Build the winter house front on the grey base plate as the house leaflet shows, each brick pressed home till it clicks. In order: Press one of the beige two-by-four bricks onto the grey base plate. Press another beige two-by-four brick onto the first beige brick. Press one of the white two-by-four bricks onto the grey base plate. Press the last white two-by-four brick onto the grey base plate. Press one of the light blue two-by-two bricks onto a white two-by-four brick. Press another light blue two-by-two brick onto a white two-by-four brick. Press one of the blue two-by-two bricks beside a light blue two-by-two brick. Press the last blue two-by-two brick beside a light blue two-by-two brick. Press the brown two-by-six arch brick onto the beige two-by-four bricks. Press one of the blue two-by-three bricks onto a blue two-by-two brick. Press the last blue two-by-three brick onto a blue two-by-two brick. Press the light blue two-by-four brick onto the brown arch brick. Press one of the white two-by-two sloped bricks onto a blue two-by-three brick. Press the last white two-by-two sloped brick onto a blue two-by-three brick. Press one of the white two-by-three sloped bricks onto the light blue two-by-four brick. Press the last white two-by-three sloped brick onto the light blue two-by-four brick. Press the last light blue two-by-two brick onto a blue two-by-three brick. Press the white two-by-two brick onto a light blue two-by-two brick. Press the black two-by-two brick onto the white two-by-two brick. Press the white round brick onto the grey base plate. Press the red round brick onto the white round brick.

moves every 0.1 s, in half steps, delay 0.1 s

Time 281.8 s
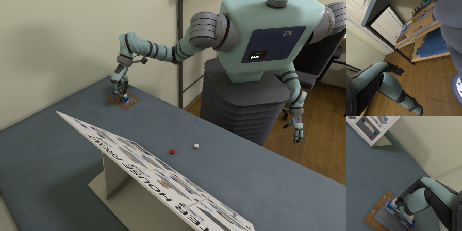C543 R440606404500600500435500424005t513526604i514549605m506538553e500595467 L650680398500600501488499599081t513510603i518411604m503410605e649598484

R504500501
R504500501
R504500501
R505500503
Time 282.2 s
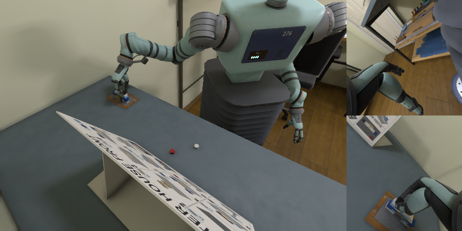C543 R440606404500600500435500424004t513527604i514550605m506538553e501595467 L650680398500600501488499599081t513510603i518411604m503410605e649598484

hold
hold
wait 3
R502500500
R504500499
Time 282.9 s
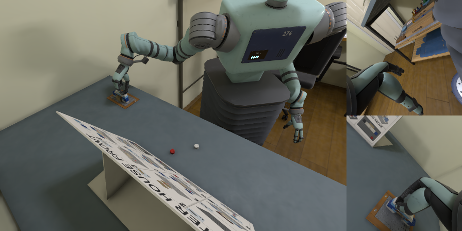C543 R441606405500600500435500424004t513527604i514550605m506538553e502595468 L650680398500600501488499599081t513510603i518411604m503410605e649598483

hold
hold
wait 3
R499500494
R499500490
